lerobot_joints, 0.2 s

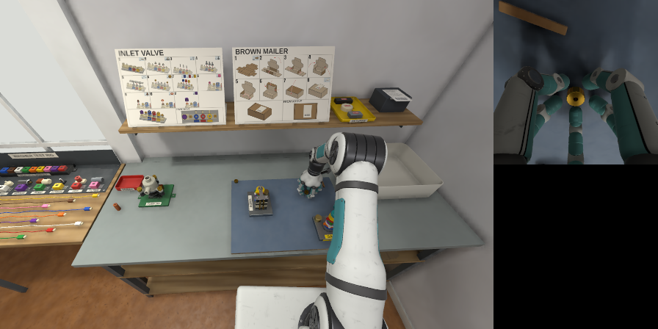R joints 11 54 83 0 43 -161, 661 -116 30, 0 0 -100, -86 51 0, 35, tips 0 -26 146, 25 -8 147, 15 21 147, -15 21 147, -24 -8 147. Torso joints 758. Base. Camera 25 188 857, 71 1 -71, 2 -100 0
{"j1.pos": 11.0, "j2.pos": 53.7, "j3.pos": 83.5, "j4.pos": 0.0, "j5.pos": 42.9, "j6.pos": -160.6, "grip.pos": 22, "thumb_x.pos": 0.0, "thumb_y.pos": -26.0, "thumb_z.pos": 146.3, "index_x.pos": 24.7, "index_y.pos": -7.8, "index_z.pos": 146.5, "middle_x.pos": 15.2, "middle_y.pos": 20.6, "middle_z.pos": 146.9, "ring_x.pos": -15.1, "ring_y.pos": 20.7, "ring_z.pos": 147.0, "little_x.pos": -24.5, "little_y.pos": -8.1, "little_z.pos": 146.6, "t1.pos": 757.9, "forward.pos": 0.0, "left.pos": 0.0, "turn_left.pos": 0.0}

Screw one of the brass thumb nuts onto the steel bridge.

{"j1.pos": 11.0, "j2.pos": 53.6, "j3.pos": 83.5, "j4.pos": 0.0, "j5.pos": 42.9, "j6.pos": -160.6, "grip.pos": 16, "thumb_x.pos": 0.0, "thumb_y.pos": -22.2, "thumb_z.pos": 147.1, "index_x.pos": 20.1, "index_y.pos": -6.9, "index_z.pos": 146.5, "middle_x.pos": 12.2, "middle_y.pos": 15.6, "middle_z.pos": 146.9, "ring_x.pos": -12.1, "ring_y.pos": 15.7, "ring_z.pos": 147.0, "little_x.pos": -19.8, "little_y.pos": -6.3, "little_z.pos": 146.6, "t1.pos": 757.9, "forward.pos": -0.1, "left.pos": 0.0, "turn_left.pos": 0.0}
